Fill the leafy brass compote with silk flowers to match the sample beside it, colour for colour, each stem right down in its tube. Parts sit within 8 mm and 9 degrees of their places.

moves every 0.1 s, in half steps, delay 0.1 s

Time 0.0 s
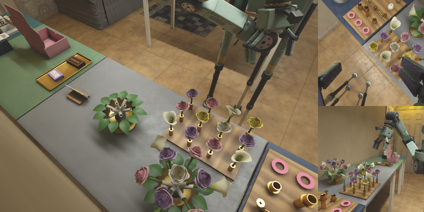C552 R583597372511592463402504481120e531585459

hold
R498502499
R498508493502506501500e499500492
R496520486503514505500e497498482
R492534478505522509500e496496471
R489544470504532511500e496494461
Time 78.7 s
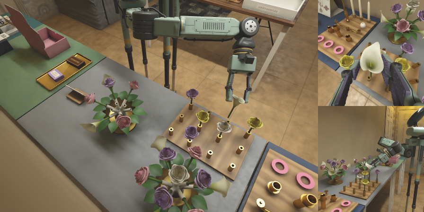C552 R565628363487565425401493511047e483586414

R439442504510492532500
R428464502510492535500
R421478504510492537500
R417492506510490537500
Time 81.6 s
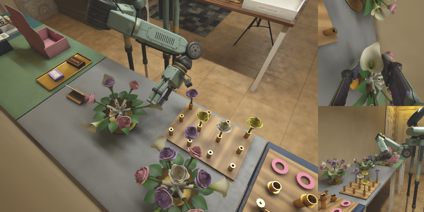C552 R491645369442548434458413474047e445579417

R471512504
R472512505
R473512504
R480510502
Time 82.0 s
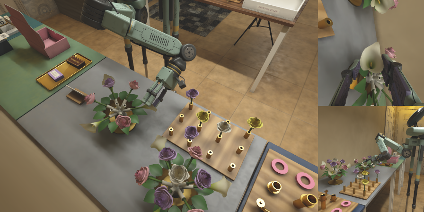C552 R485648369442548434458413474047e440578418

R486506501
hold
R494502501
hold
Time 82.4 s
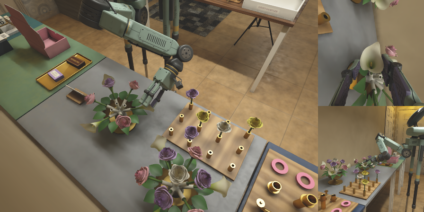C552 R484648370443548433458413474047e439578419

R497502500500502500500
hold
hold
R497500500500500500529
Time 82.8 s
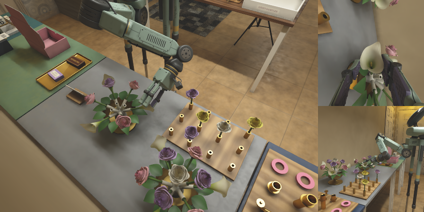C552 R484649370442548434457413474047e439579418

hold
hold
hold
hold
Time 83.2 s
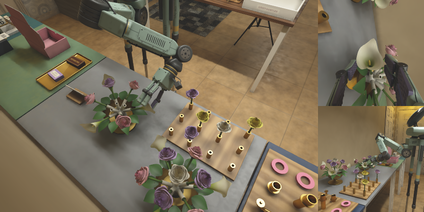C552 R483649370443548434457413474071e438579419

hold
R502498501
R511492509
R525482521
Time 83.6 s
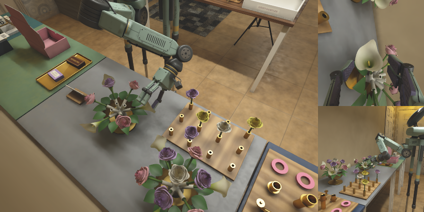C552 R484648370442548434457413474076e439578419

R540470539499498494500
R549462551500496487500
R545466548501496477500
R539476541503494469500
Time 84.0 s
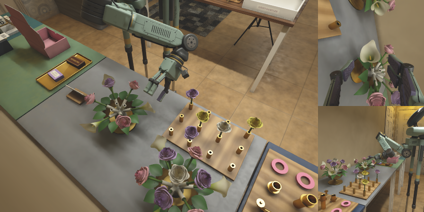C552 R493641379449553432451417473076e441575420

R533480533502492463500e456506512
R532480530501490462500e448528503
R534482528501492462500e451546493
R537484528502492463500e458544494
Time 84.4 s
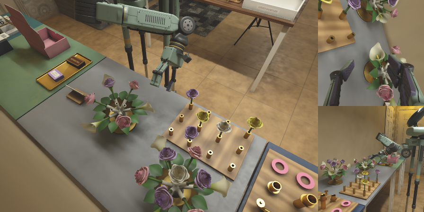C552 R500637386469565431432434468076e431580421

R537484528501492464500
R537486528500492463500
R541488526501490462500
R543490523502490463500
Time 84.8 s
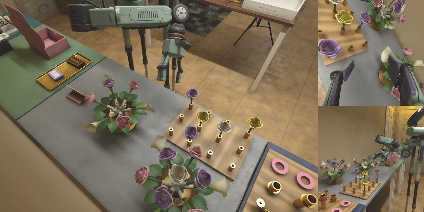C552 R508634392492571430419454463076e424586421

R545494522502490463500
R546500517500492463500
R548508511500492463500
R549514504501490462500
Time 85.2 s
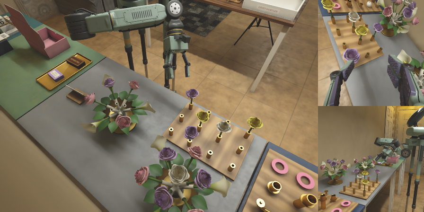C552 R518634396515570430412477458076e420595419

R545522499502490463500
R540528492501492467500
R530532489501494477500
R519530490500496487500
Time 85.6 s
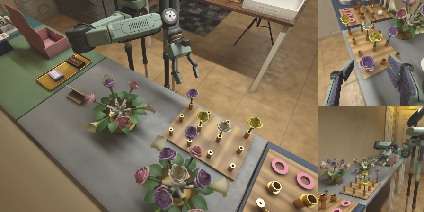C552 R526639395534566433412498453076e417607418

R509518492
R503506497
hold
hold
R501506498
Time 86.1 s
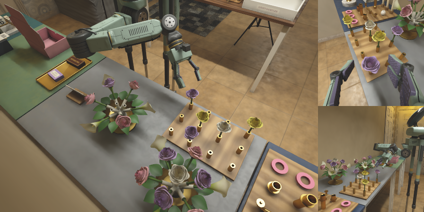C552 R527641394536565433412500452076e417610418

R504516495
R507530488
R510540482
R511544478498500499500
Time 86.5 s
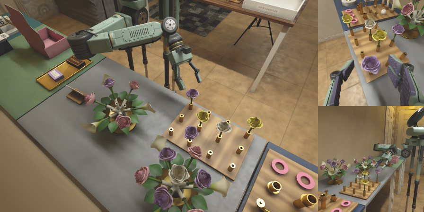C552 R528646392536565433412500452076e418613417

R512540476
R511530481
R506518487
R502508494
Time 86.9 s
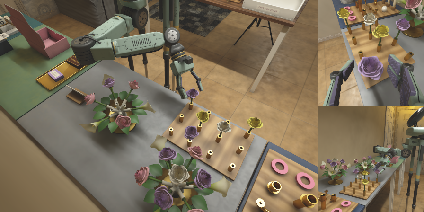C552 R531653388537564433412500452076e419617416

hold
hold
R502500501500500500468
hold
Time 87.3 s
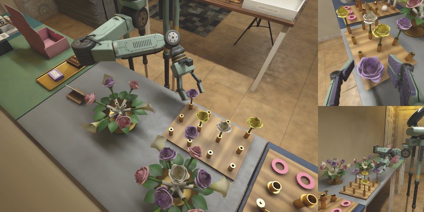C552 R531654387537564433412500452075e419617416

R500500500
hold
hold
hold
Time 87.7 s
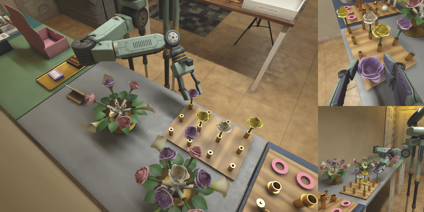C552 R531654387537564433412500452054e419617416

hold
hold
hold
hold
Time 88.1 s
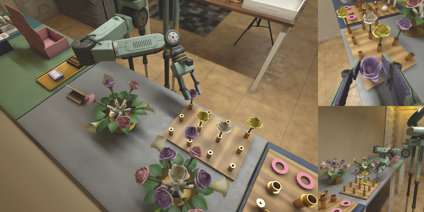C552 R531654387537564433412500452046e419617416

R500494500
R500480500500500500497
R500454500
R500426500
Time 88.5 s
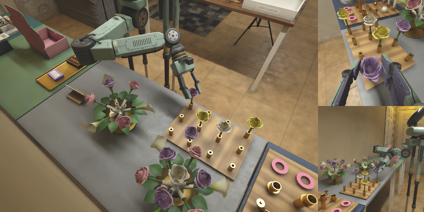C552 R531650387537564433412500452045e419615416

R493406496500502503500
R476402491499504510500
R457410483500508518500
R440422476499512526500
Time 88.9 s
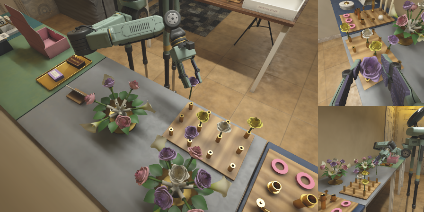C552 R526630385530566432411494455045e419603418

R425432471500516528500
R416444469498516530500
R410458467498516530500
R403470463498516530500
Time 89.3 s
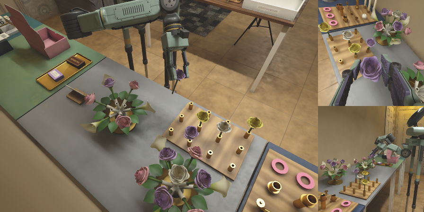C552 R509618379508570429410474465045e415590424

R401486462498516530500
R399500462498516530500
R403514466498514527500
R406526469498514524500
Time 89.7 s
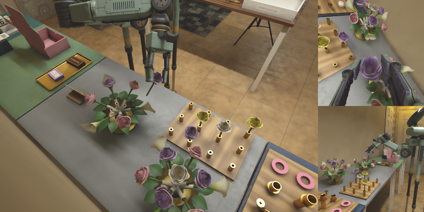C552 R489617371486569429414456474045e409585431

R424532478499510520500
R451530487
R474520494
hold
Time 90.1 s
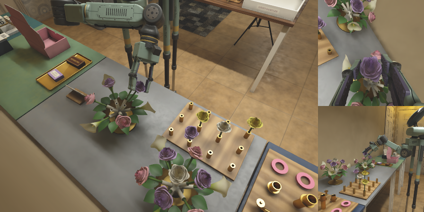C552 R477623368477567429417448478045e404587435

hold
R502500501
hold
R497504500500502500500
R493514502
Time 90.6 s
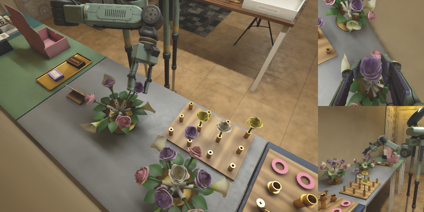C552 R477623368477567429417448478045e404587435

R490520502500502500500
R487522503
R486520501
R486520501
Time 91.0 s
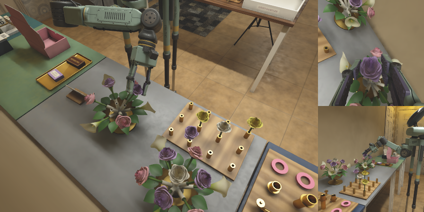C552 R474627368476567430417448479045e402589436

R486522501
R485524503
R483526502
R485526503
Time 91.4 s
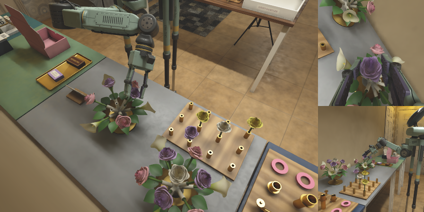C552 R471632369476567430417448479045e399591438

R486522501
R490516502
R493510502
hold
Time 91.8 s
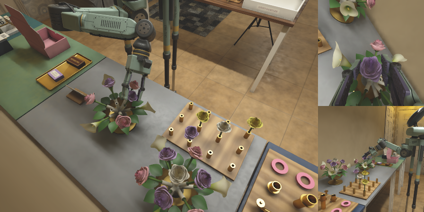C552 R469636369476567429417448479045e397593439

hold
R496504499502500501527
hold
hold
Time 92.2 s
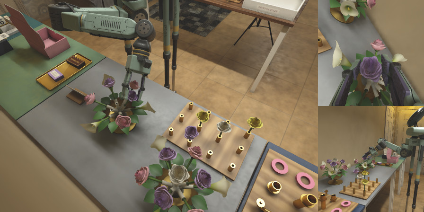C552 R468636369476567430417448479049e397593439

hold
hold
hold
R502498501
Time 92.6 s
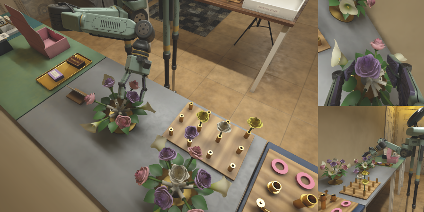C552 R468636369476567430417448479072e397593439

R505488509
R513476522
R526460537501500498500
R541452547500500497500
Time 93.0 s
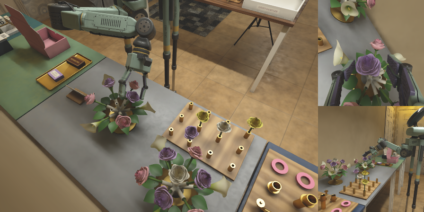C552 R470633372476567430417448479072e398590439

R565456541501498493500
R588464529502494488500e550488456
R599476512504492483500
R604486501504490480500
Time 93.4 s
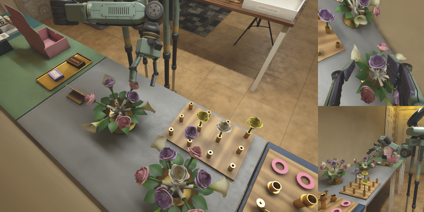C552 R485624380482569430415454476072e408587432

R604492488502488478500
R603498479502488478500
R601502473504490480500
R602508465502490478500
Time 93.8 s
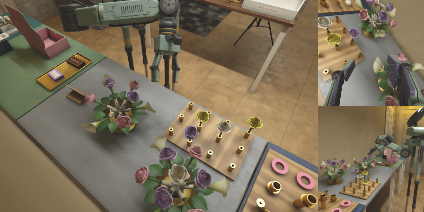C552 R507622377498572431411467469072e420588422

R600514458501488480500
R595518455501488480500
R591522451502488478500
R588528448502488478500
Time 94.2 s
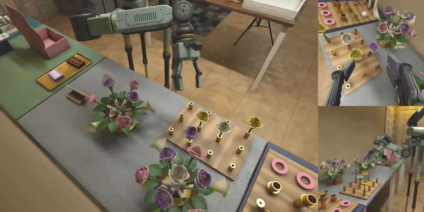C552 R527625369513573433410481461072e431594414

R582534446501488477500
R580540442501490477500
R570546441500492482500
R559548445500492487500
